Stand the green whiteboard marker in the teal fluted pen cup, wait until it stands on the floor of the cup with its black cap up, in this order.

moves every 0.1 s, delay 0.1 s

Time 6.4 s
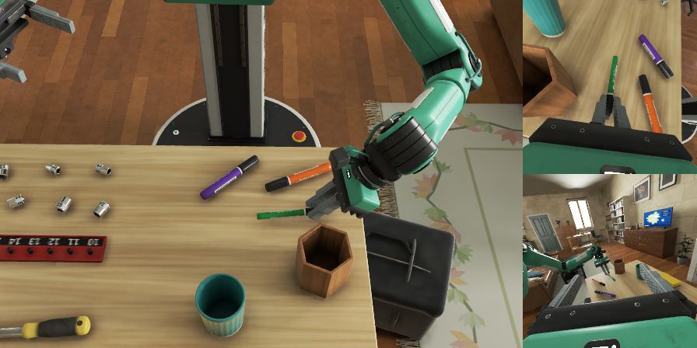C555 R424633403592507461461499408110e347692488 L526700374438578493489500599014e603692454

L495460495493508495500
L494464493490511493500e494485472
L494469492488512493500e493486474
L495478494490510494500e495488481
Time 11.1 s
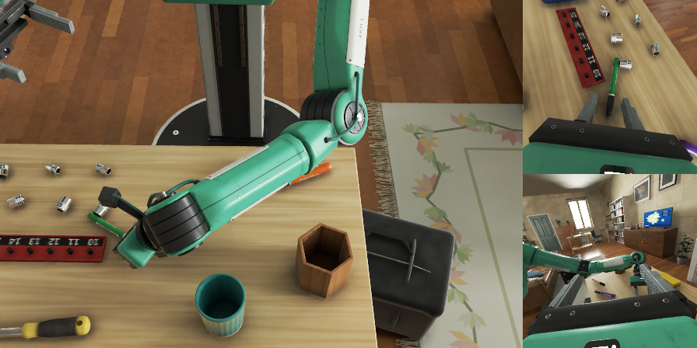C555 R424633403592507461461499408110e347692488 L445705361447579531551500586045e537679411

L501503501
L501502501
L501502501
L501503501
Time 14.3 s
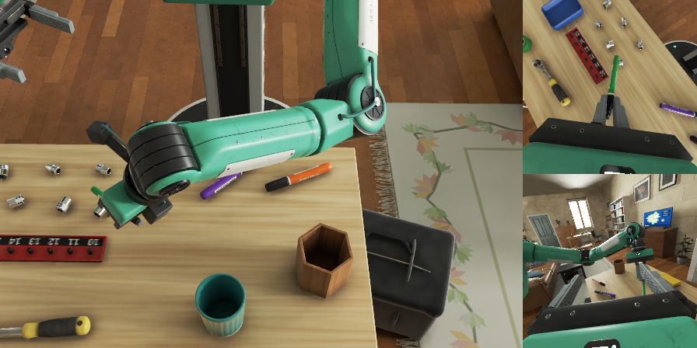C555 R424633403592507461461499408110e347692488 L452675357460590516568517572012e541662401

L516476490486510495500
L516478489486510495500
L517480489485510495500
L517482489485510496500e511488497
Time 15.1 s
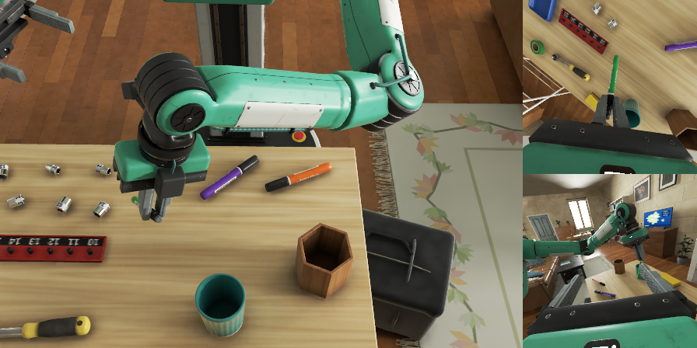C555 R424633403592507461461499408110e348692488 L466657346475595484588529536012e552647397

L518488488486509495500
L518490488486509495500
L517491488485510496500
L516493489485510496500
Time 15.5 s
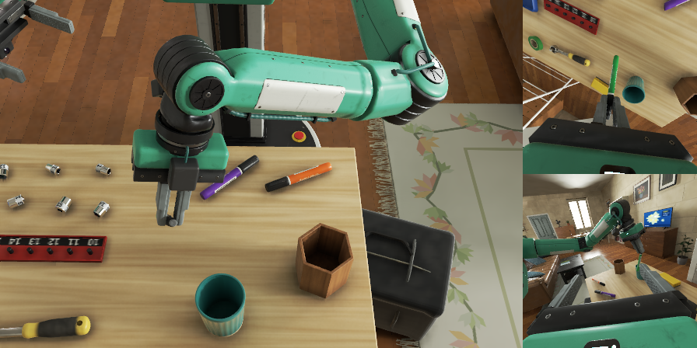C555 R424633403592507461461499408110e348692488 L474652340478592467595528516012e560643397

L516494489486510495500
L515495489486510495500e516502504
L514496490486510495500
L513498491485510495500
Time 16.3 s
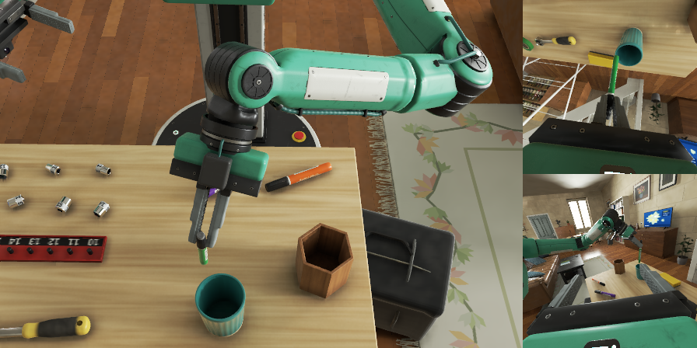C555 R424633403592507461461499408110e347692488 L486650330475572435596510474012e580644403

L507505495489507496500
L506508496492505498500
L505511498495504499500
L503507500
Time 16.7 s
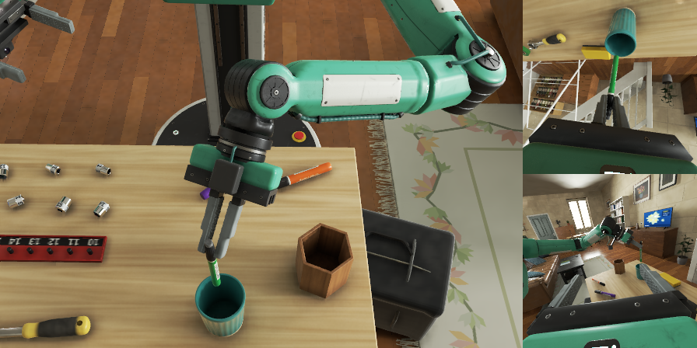C555 R424633403592507461461499408110e347692488 L488652327472563428594501465012e584646405

hold
hold
L501509501
L501520501
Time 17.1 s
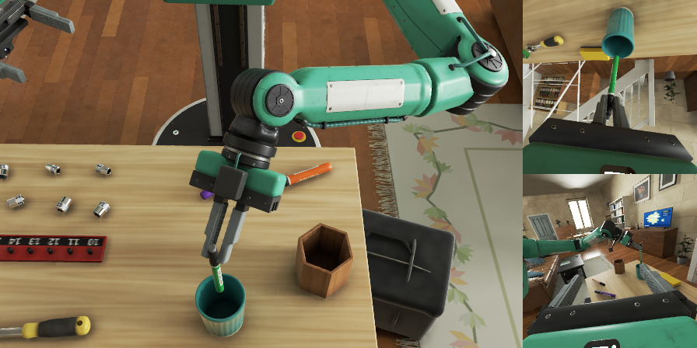C555 R424633403592507461461499408110e347692488 L489654327471562427593500463012e586647406

L501529501
L501533501e500520507
L501537501e499522508
L501535501
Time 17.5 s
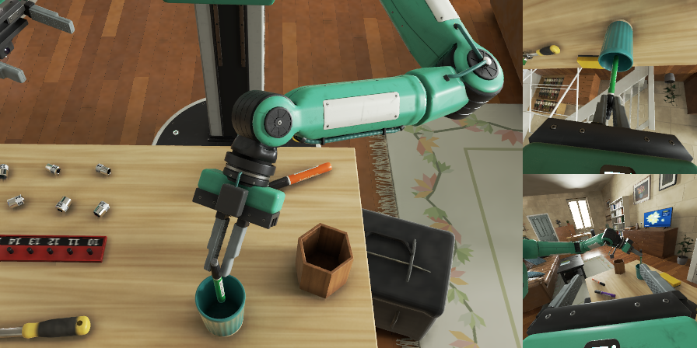C555 R424633403592507461461499408110e347692488 L489667327471562427593500463012e586654408

L501528501
L501520501
L501510501
hold
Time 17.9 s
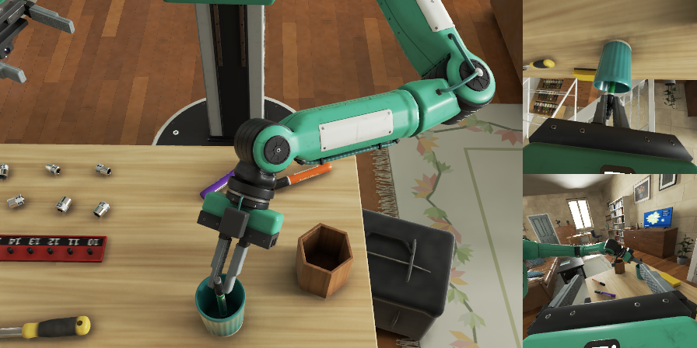C555 R424633403592507461461499408110e347692488 L489680327471562427593500463012e586660411

hold
hold
L500500501
L500501501
L501502501
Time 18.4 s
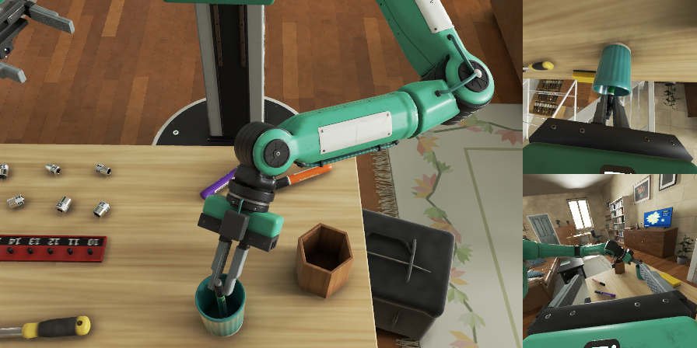C555 R424633403592507461461499408110e347692488 L489681327471562427593500463012e586660411

L501502501
L501502501
L501503501
L501499501
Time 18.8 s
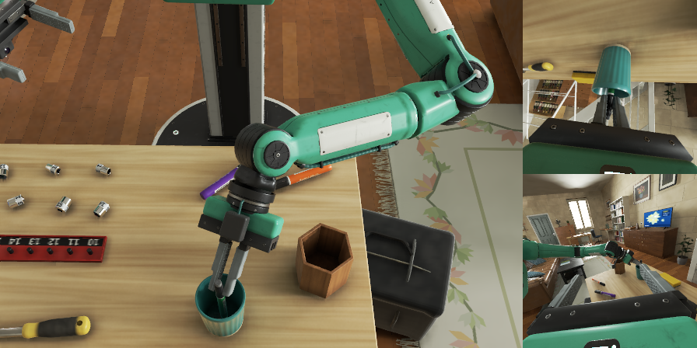C555 R424633403592507461461499408110e347692488 L489681327471562427593500463012e586661411

hold
hold
hold
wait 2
L500499501500500500523
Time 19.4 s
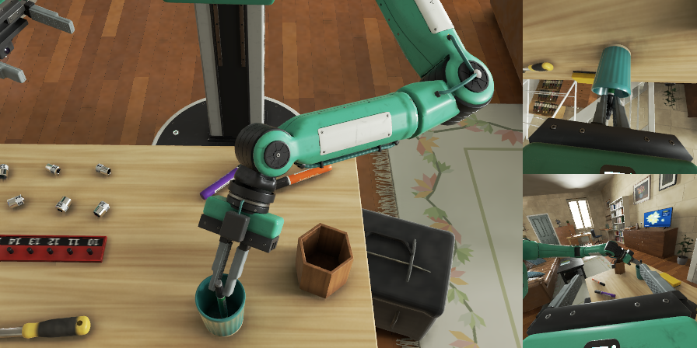C555 R424633403592507461461499408110e347692488 L489681327471562427593500463012e586661411

hold
hold
L501499501
hold
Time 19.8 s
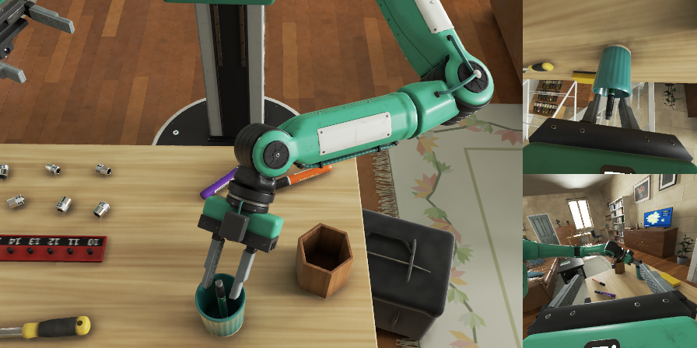C555 R424633403592507461461499408110e347692488 L489681327471562427593500463035e586661411

L503494506
L505487512500500500504
L507477517
L508469519500500500516
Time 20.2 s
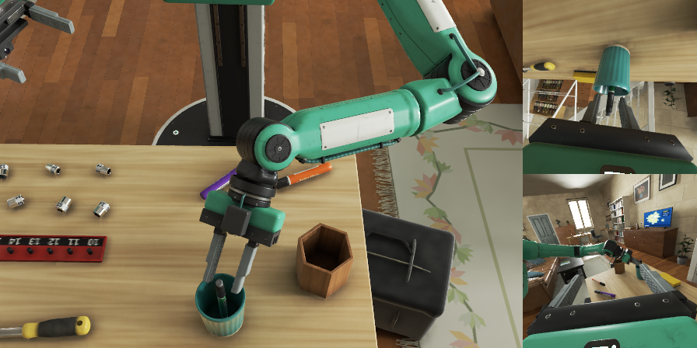C555 R424633403592507461461499408110e347692488 L490679329471562427593500463037e588660412

L508461518
L506455516500500500507
L505455512
L504459509
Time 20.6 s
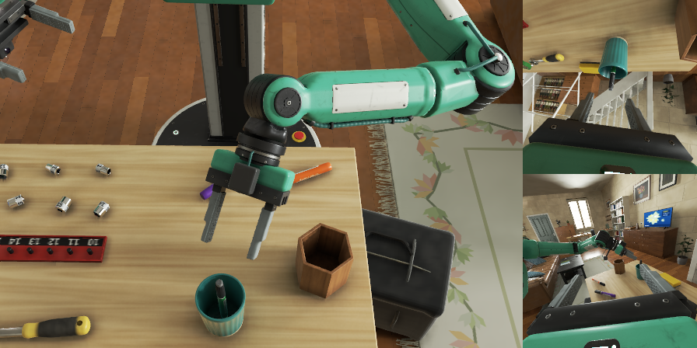C555 R424633403592507461461499408110e347692488 L493663337471562427593500463060e592652411

L502466506e499487495
L501474504
L501485502
L501494501
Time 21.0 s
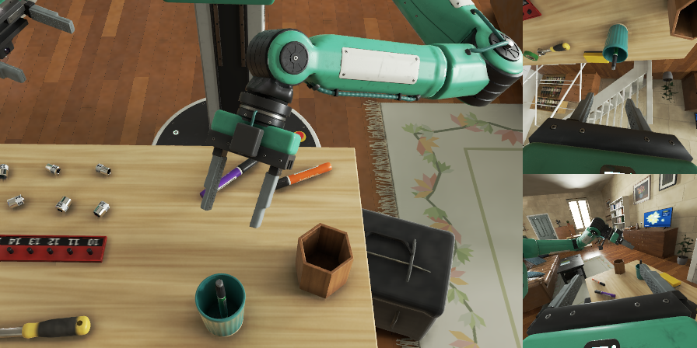C555 R424633403592507461461499408110e348692488 L494648340471562427593500463060e592645409

hold
hold
hold
hold
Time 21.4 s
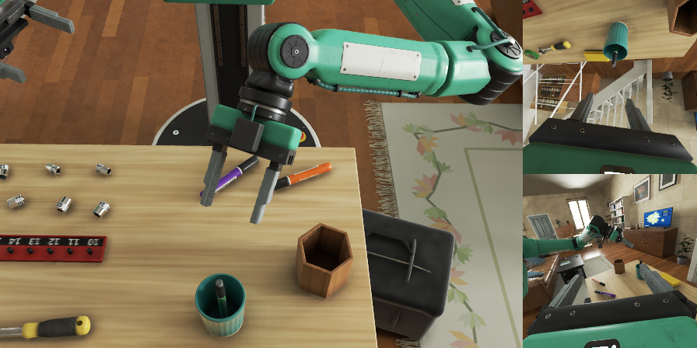C555 R424633403592507461461499408110e348692488 L494646340471562427593500463060e592644409

hold
hold
hold
hold
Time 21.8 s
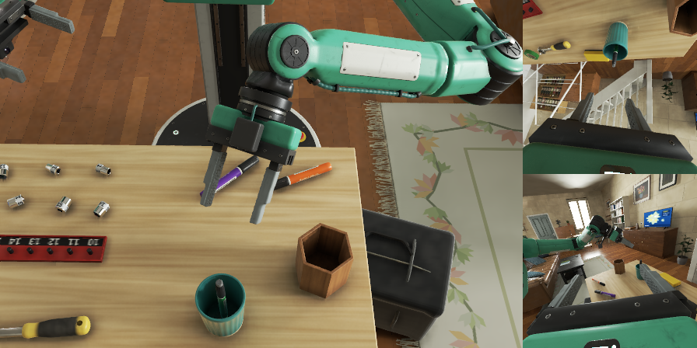C555 R424633403592507461461499408110e347692488 L494647340471562427593500463060e592644409

hold
hold
hold
hold
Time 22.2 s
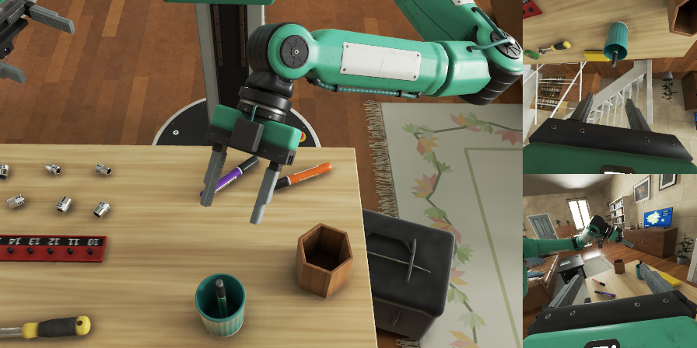C555 R424633403592507461461499408110e347692488 L494647340471562427593500463060e592645409

hold
hold
hold
hold
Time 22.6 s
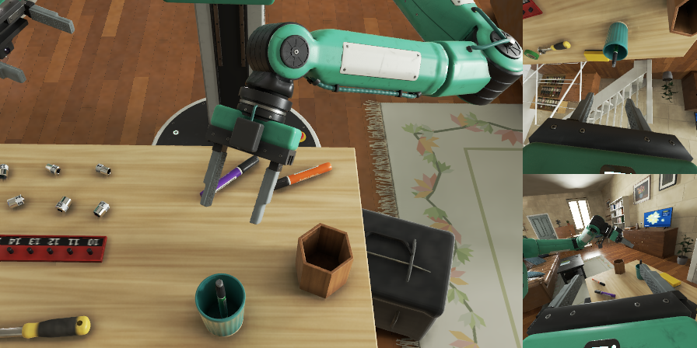C555 R424633403592507461461499408110e347692488 L494647340471562427593500463060e592645409

done
